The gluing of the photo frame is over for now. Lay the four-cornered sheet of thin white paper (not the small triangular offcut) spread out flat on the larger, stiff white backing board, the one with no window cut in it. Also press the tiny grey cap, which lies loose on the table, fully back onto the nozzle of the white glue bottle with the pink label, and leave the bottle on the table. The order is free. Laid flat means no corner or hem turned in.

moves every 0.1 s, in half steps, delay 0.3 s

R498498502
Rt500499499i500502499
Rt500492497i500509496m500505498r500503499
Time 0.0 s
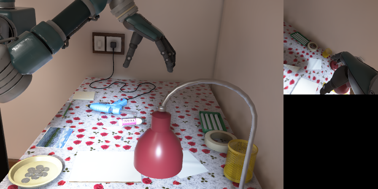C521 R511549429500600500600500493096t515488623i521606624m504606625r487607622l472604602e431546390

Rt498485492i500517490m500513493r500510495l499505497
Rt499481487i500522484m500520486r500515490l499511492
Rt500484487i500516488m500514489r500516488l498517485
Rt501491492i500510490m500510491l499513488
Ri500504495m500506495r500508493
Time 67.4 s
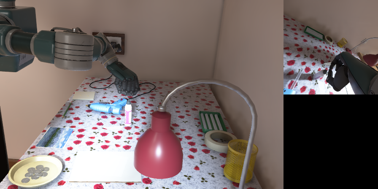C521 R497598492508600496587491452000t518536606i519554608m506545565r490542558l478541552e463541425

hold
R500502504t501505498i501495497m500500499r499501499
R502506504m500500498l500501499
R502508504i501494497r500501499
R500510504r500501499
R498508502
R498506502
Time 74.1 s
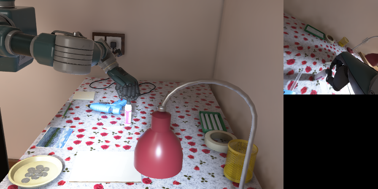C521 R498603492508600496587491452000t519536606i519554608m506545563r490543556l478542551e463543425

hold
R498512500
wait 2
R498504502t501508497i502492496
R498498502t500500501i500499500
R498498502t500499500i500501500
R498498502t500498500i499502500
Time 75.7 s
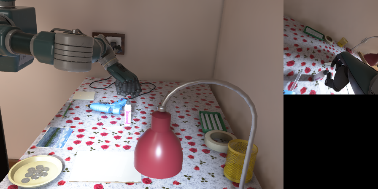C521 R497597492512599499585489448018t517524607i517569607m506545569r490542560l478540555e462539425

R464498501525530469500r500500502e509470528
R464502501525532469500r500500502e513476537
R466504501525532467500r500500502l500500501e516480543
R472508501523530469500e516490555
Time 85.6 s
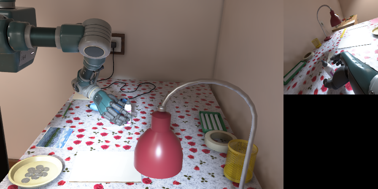C521 R497614494588547507508500400066t515513624i521600626m504589625r488589622l472592608e471539462

Rt500502500m500495500r500495500
Rt500502500m500495500r500495500l500496500
Rm500495500r500495500
Rt500502500m500495500r500495500l500497500
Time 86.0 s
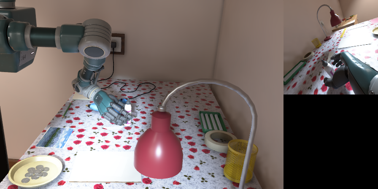C521 R497614494588547507508500400061t515516624i521603625m504582625r488582622l472584610e471539462

Rt500502500m500495500r500495500l500497500
Rt500502500m500495500r500495500l500497500
Rt500502500m500495500r500495500l500497500
Rt500502500m500495500r500495500l500496500
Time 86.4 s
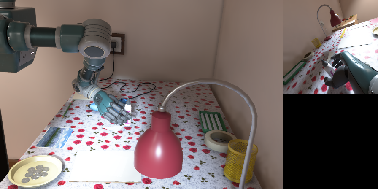C521 R497614494588547507508500400056t515518624i521603625m504576625r488575622l472579610e471539462

Rt500502500m500495500r500495500l500496500
Rt500502500m500495500r500495500l500496500
Rt500502500m500495500r500495500l500496500
Rt500503500m500495500r500495500l500495500
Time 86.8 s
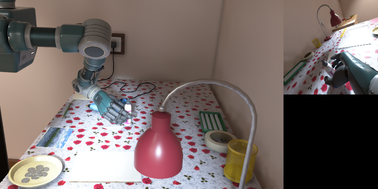C521 R497614494588547507508500400051t515521624i521603625m504569625r488569622l472575610e471539462

Rm500495500r500495500l500495500
Rt500503500m500495500r500495500l501494500
Rt500503500m500495500r500495500l501494500
Ri500498500m500499499r500516500l500513500
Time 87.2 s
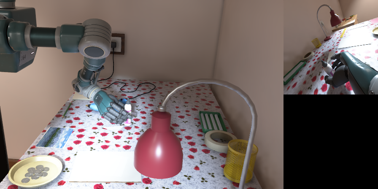C521 R497614494588547507508500400045t515523624i521603625m504563625r488562622l472569610e471539462

Rt501511497i500494502m500498498r500519500
Rt501519494i499490502m500496497l500512499
R500500500t501518495i499491502m500494497
Rt500513496i500493501m501490496
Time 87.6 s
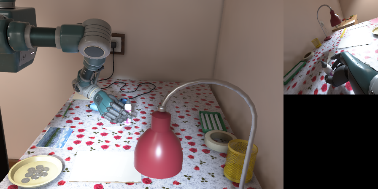C521 R497614494588547507508500400041t516525624i521601626m504563625r488573622l472576610e471539462

Rt498509498m501487495r500499500
Rt497507498m501486495l500499500
R498498502t497508498
Rt497510497
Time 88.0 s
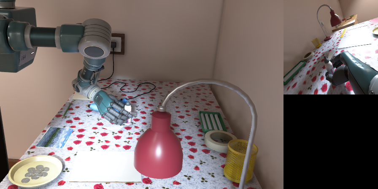C521 R498614493588547507508500400029t518533622i520587629m504566626r488578622l472580609e471539462

hold
hold
hold
hold
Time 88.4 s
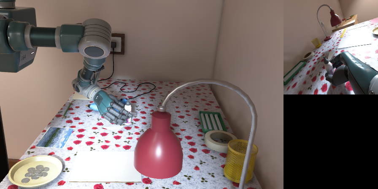C521 R498614494588547507508500400029t517531623i521586629m504565626r488577622l472579609e471539462

hold
hold
hold
Rt496510497i500504499
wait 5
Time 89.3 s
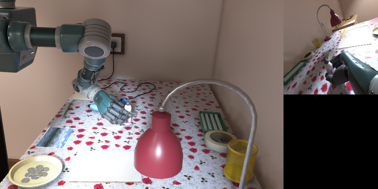C521 R498614494588547507508500400029t517531623i521586629m504565626r488577622l472579609e471539462

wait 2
Rt496510497i501504499m501487494
Ri502494500
Ri502490501
Ri501490500m500487495
Rt497511497i500490500
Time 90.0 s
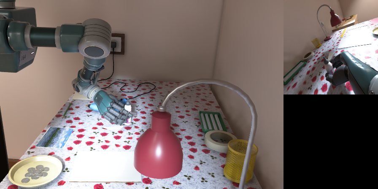C521 R498614494588547507508500400028t516530623i521583629m504565626r488577622l472579609e471539462

Ri500490499
Ri499490499
Ri499492499
hold
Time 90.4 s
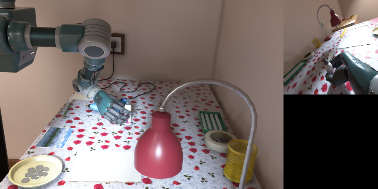C521 R497614493588547507508500400021t516530623i522568629m503564626r488577622l472579609e471539462

hold
hold
Rt500505499i499482495m501497499r500494500l500494500
Rt501514496i498478493m501495498r500488500l500488500
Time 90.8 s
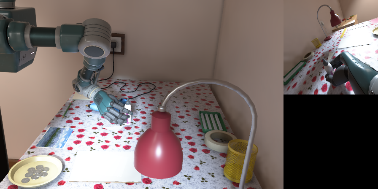C521 R497614494588547507508500400020t515528624i522564629m503563625r488577622l472579609e471539462

Rt502523493i498478493m501494498r500484500l500485500
Rt503523494i499487496m500496499r500483500l500484500
Rt503520494i500489496m500497499r500485500l501485500
Rt503519495m500498499
